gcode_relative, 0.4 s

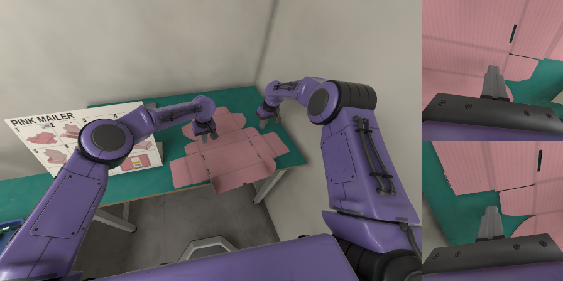R 636 -366 842, 5 1 -100, -17 99 0, 0. L 582 -51 849, 5 2 -100, -17 98 1, 0. Base. Head -9 52. Camera 124 -12 1423, 61 -10 -78, -16 -99 0

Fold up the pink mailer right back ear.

T1 G91 G1 X-0.2 Y1.6 Z-19.3 A-0.2 B1.0 C-0.1 S0.2
T2 G91 G1 X2.1 Y-7.7 Z-26.6 A-0.1 B1.0 C0.0 S0.2
